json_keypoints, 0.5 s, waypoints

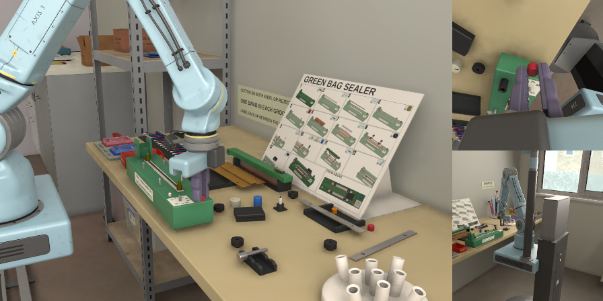R 417 -223 93, 1 0 -100, -85 -52 0, 12. Base. Camera 79 -977 417, 44 85 -28, 89 -46 0
{"arm": {"points": [416.1, -222.0, 213.5, 430.8, -214.1, 93.6, 403.3, -231.0, 93.4]}, "base": [0.0, 0.0, 0.000]}

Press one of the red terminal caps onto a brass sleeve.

{"arm": {"points": [419.2, -114.2, 231.1, 427.7, -109.2, 111.1, 411.1, -120.4, 111.1]}}
